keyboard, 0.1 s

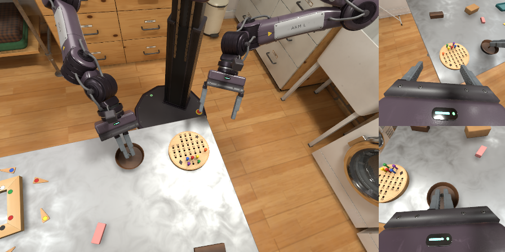R -106 612 222, 35 71 -61, -87 0 -49, 9. L 161 537 346, -13 67 -73, -98 0 17, 95. Camera 1515, 12 88 47, 99 -13 0

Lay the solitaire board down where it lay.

R> z17
